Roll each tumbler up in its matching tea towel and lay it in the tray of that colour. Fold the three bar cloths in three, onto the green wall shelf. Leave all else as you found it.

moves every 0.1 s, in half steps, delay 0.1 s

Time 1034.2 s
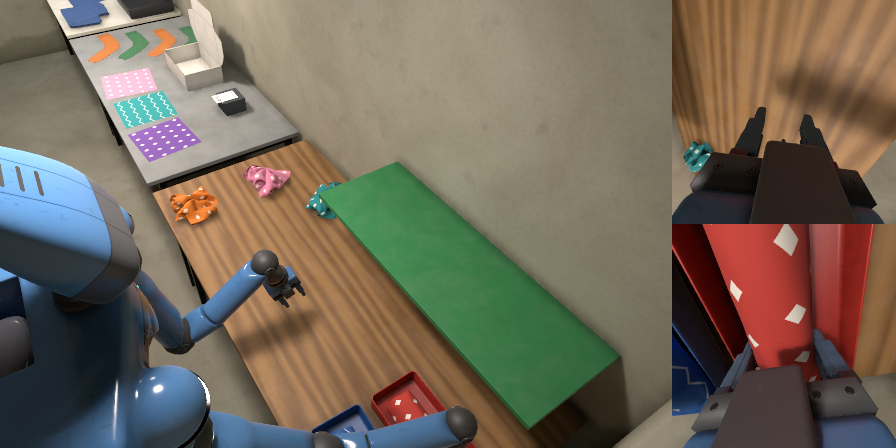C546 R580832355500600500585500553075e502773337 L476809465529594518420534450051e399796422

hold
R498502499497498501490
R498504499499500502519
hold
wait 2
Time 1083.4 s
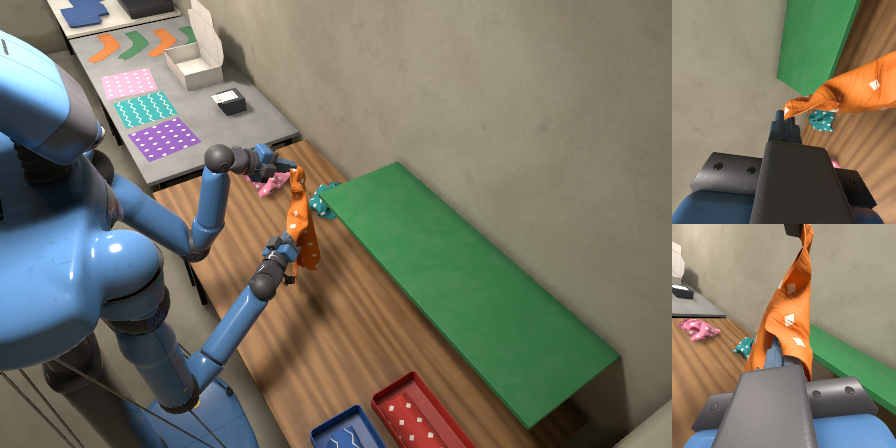C546 R479753492535492593575443467006e415776372 L477717513575547547460588475002e404763477

R529474473482520479500 L506502494497500501500
R528474475479520480500 L508504495496500502500
R528474475478518482500 L507504497
R528474475477516483500 L505504496499500502500
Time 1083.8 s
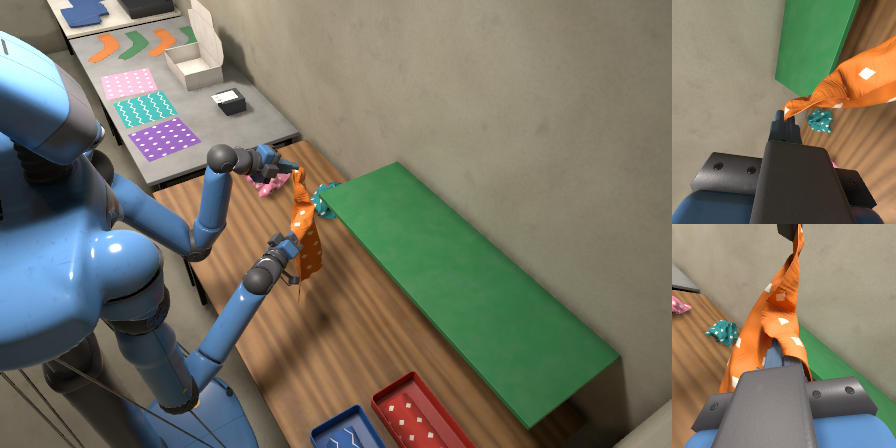C546 R485747486547498588561428466006e415776372 L478717512574549547459587474002e405762477

R529472473477516483500 L506504494499500502500
R530470474475518484500 L506504494499500502500
R530470474475518484500 L505506496499500502500
R530468474476516485500 L503506495499500502500
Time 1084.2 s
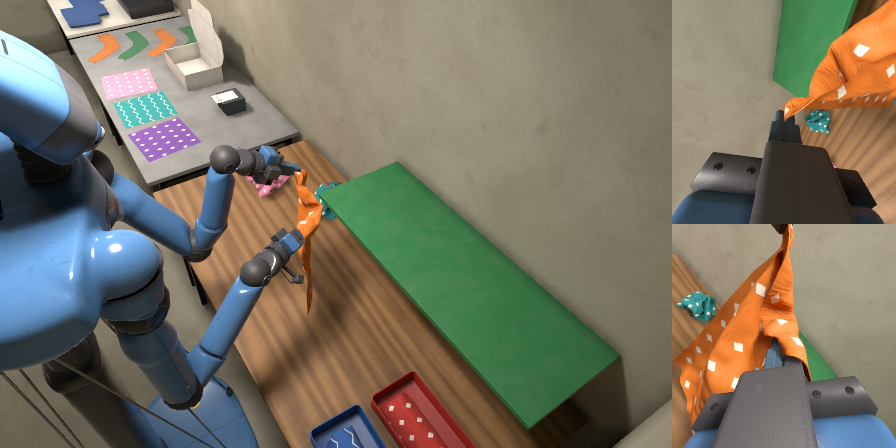C546 R491741480558507581547416473006e417776376 L479718511573550546458587473002e405762477

R530468474476516485500 L503506495499500502500
R532466475475516484500 L504506498499500502500
R532464475475516484500 L504506498499500502500
R533464474475516484500 L505506496499500502500
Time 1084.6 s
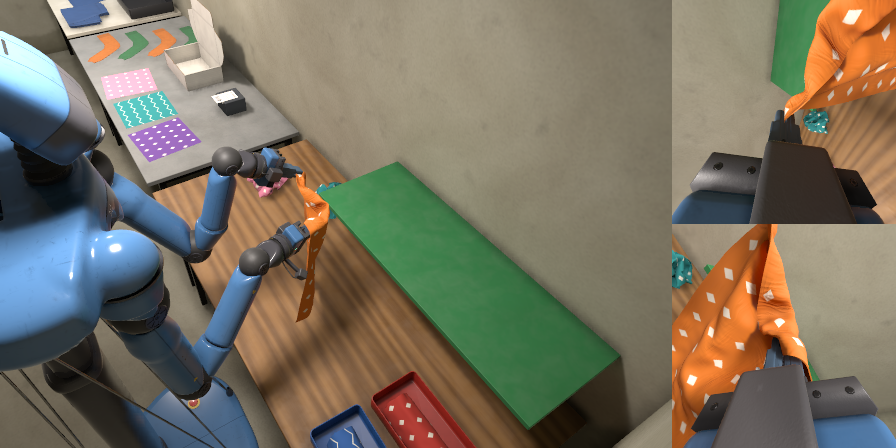C546 R498733475569514571534407485006e422775382 L480720510573551546457586473002e405762476

R533462474477516483500 L503506495499500502500
R533462474477516483500 L503506495
R532464475476514485500 L503504495499500502500
R526470481481512488500 L502504497
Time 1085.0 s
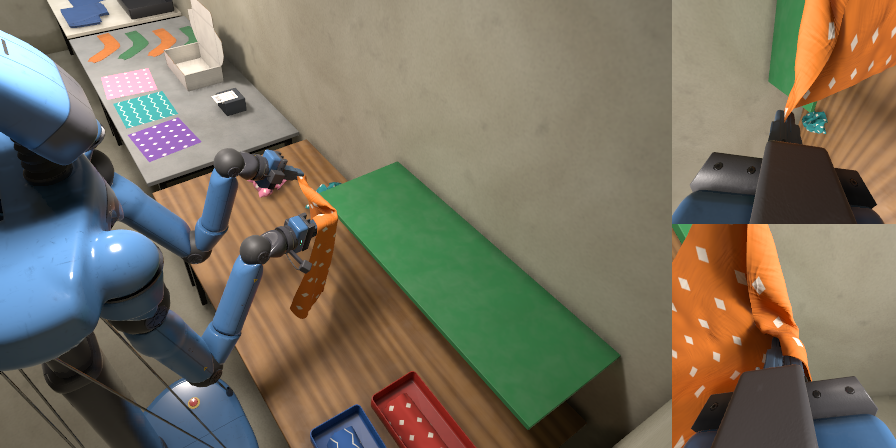C546 R506725469579517560521402499006e427774389 L481721510572552546456585473002e405763475

R517478487486510492500
R509490494 L501502498
R502496497
hold
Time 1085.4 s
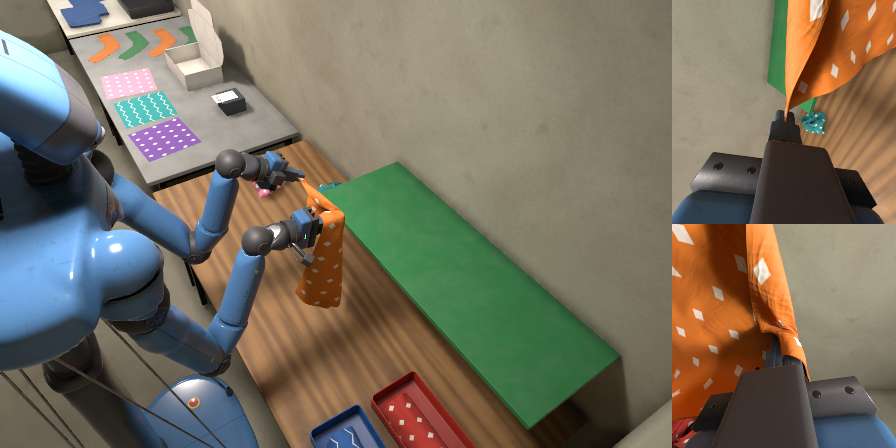C546 R510721466583517552515402509006e431772394 L482722509572553545455585472002e405763475

hold
hold
hold
hold
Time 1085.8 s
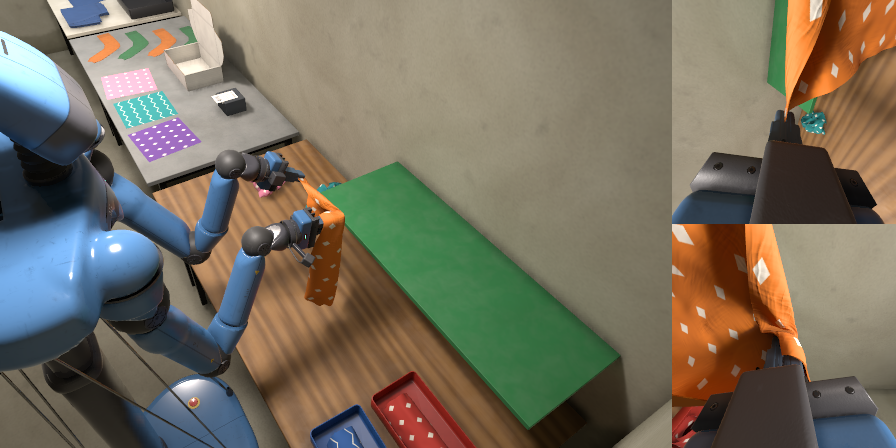C546 R510721465583517552515402509006e431772394 L482722509572553545455585472002e405763475

hold
hold
hold
hold
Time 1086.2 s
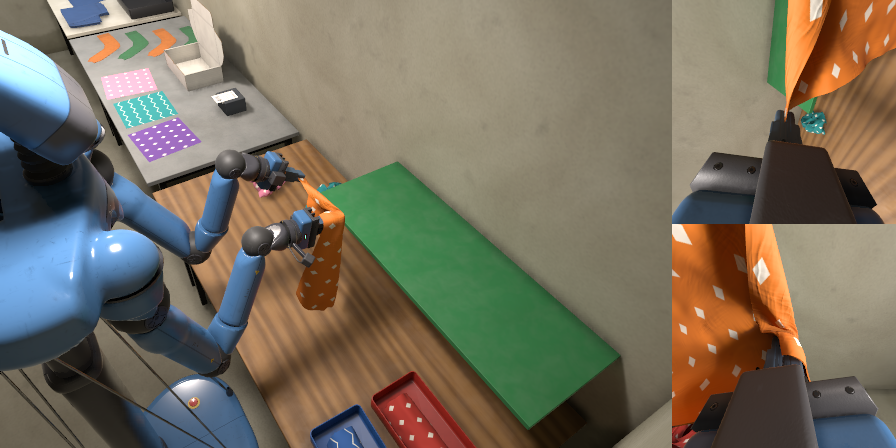C546 R510721466583517552515402509006e431772394 L482722509572553545455585472002e405763475

hold
hold
hold
hold
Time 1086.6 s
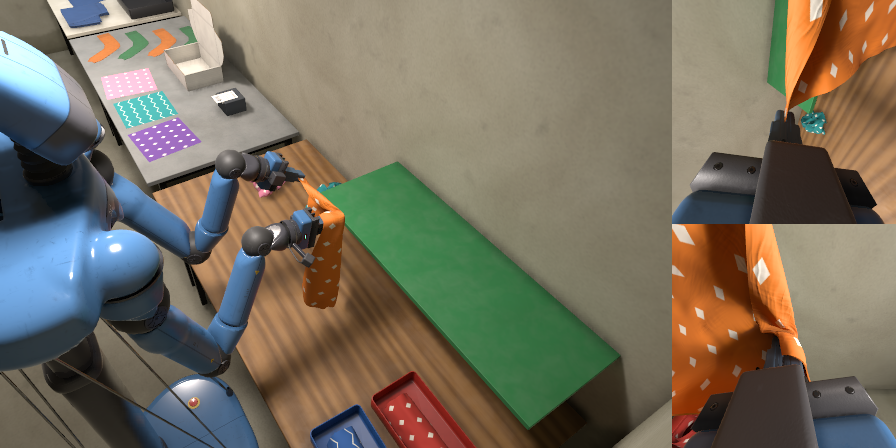C546 R510721466583517552515402509006e431772394 L482722509572553545455585472002e405763475

hold
hold
hold
hold
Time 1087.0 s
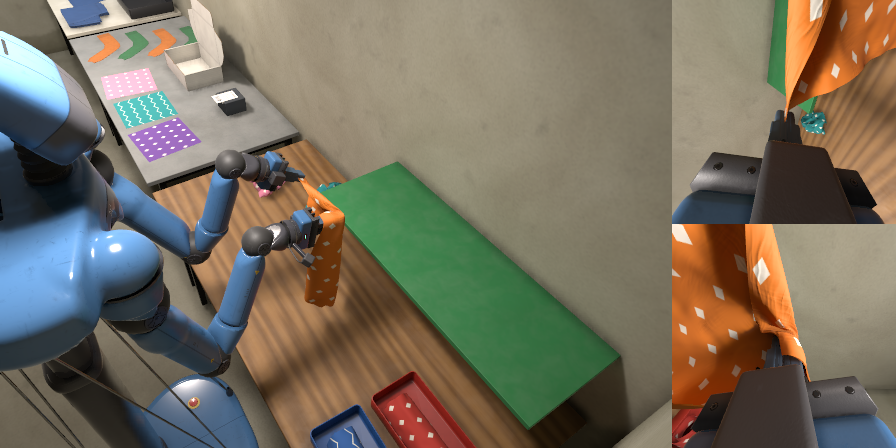C546 R510721466583517552515402509006e431772394 L482722509572553545455585472002e405763475

hold
hold
hold
hold
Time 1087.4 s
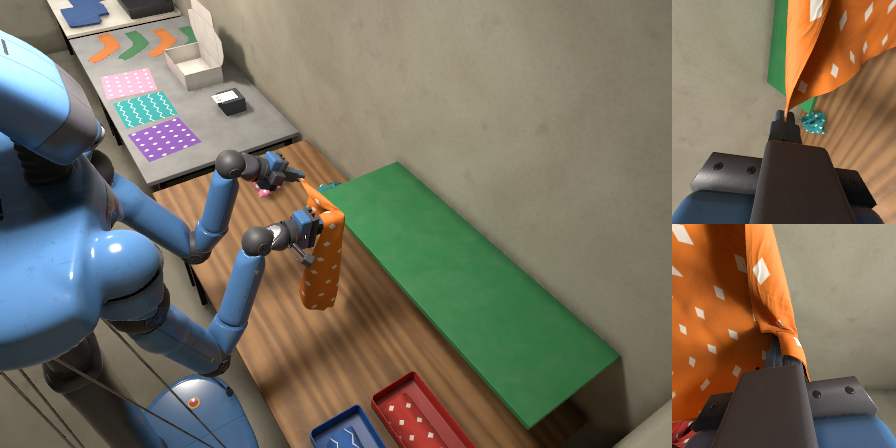C546 R510721466583517552515402509006e431772394 L482722509572553545455585472002e405763475

hold
hold
hold
hold
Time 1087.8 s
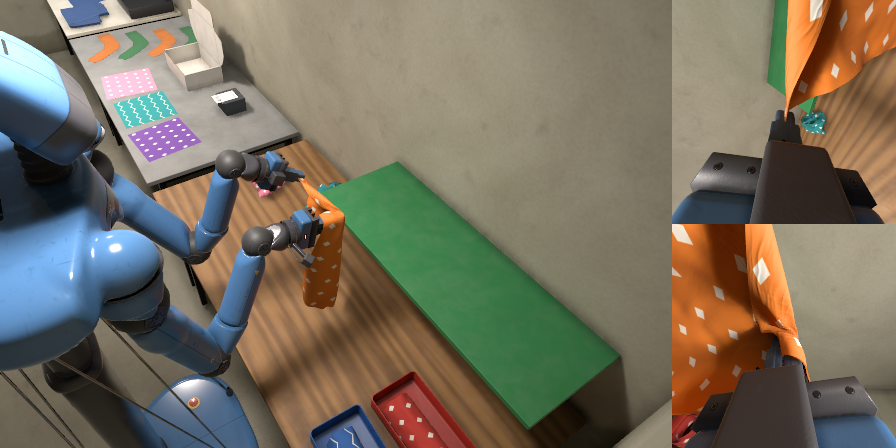C546 R510721466583517552515402509006e431772394 L482722509572553545455585472002e405763475

hold
hold
hold
hold
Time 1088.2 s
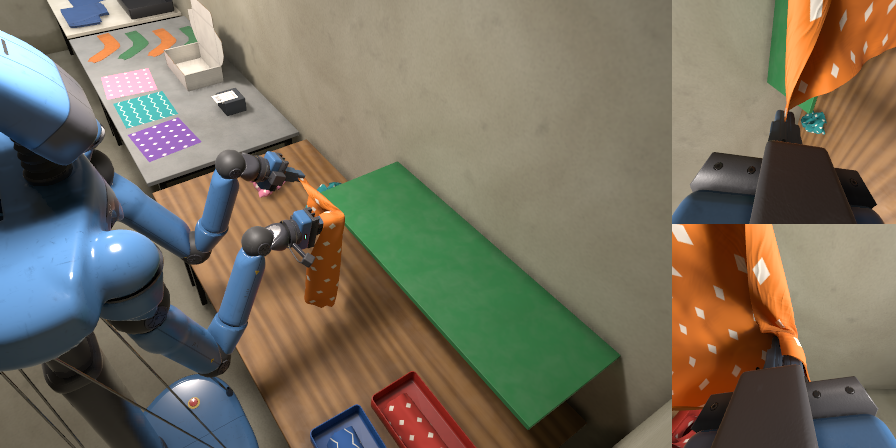C546 R510721466583517552515402509006e431772394 L482722509572553545455585472002e405763475

hold
hold
hold
hold
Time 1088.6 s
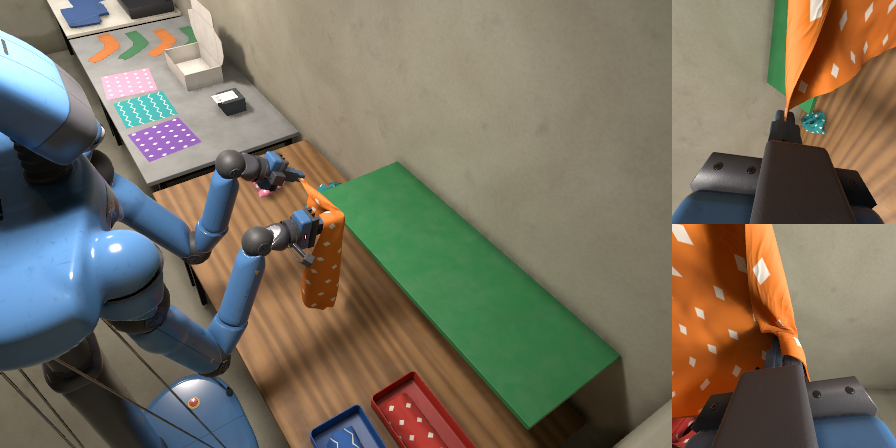C546 R510721466583517552515402509006e431772394 L482722509572553545455585472002e405763475

hold
R500500500498500499500
Re496496495 Le494496499
Re491488487 Le485492498
